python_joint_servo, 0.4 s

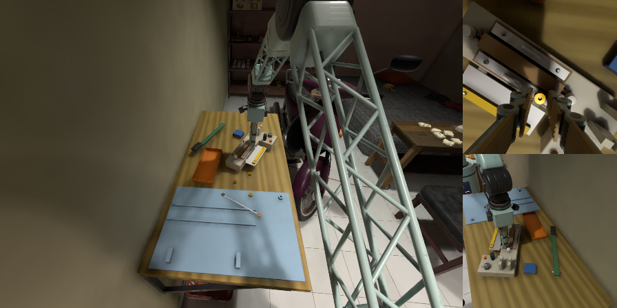R joints -11 51 84 0 45 -80, 913 166 94, 0 0 -100, 100 2 0, 27. Torso joints 145. Camera 63 217 760, 73 6 -68, 9 -100 0
arm.servo_j([-0.186, 0.883, 1.465, 0.000, 0.790, -1.400])
arm.gripper.move(0.027)
torso.move(0.145)

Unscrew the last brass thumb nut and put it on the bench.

arm.servo_j([-0.187, 0.883, 1.465, -0.003, 0.791, -0.732])
